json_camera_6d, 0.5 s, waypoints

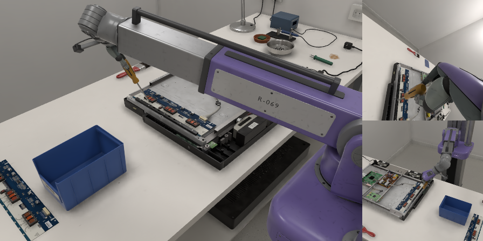R -179 -187 1066, 39 68 63, -15 -63 77, 3, tips 15 29 122, 16 61 122, 7 33 70, -8 29 64, -18 31 57. Camera 1596, -2 -80 -59
{"arm": {"position": [-0.179, -0.187, 1.066], "rotation": [-0.911, 0.388, 0.141, -0.148, -0.626, 0.765], "gripper": 0.003, "thumb": [0.015, 0.029, 0.122], "index": [0.016, 0.061, 0.122], "middle": [0.007, 0.033, 0.070], "ring": [-0.008, 0.029, 0.064], "little": [-0.018, 0.031, 0.057]}}

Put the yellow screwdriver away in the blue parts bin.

{"arm": {"position": [-0.290, -0.085, 0.944], "rotation": [-0.653, 0.743, -0.147, -0.643, -0.442, 0.625], "gripper": 0.000, "thumb": [0.019, 0.061, 0.106], "index": [0.022, 0.029, 0.109], "middle": [0.007, 0.033, 0.071], "ring": [-0.008, 0.029, 0.064], "little": [-0.017, 0.031, 0.057]}}
